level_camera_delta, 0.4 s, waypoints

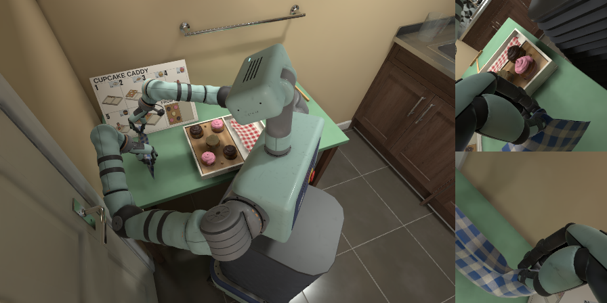R -354 780 728, 0 100 0, -93 0 -36, 0, tips 12 37 103, 18 47 105, 4 46 105. L -287 778 559, 0 100 0, -93 0 -36, 0, tips 14 -37 103, 19 -50 106, 4 -48 105. Base. Camera 1717, 1 78 62, 100 -2 0

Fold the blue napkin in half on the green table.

R520542513t502511496i499491497m500496498 L522541509t500491496i499513495m500505497 B500500500
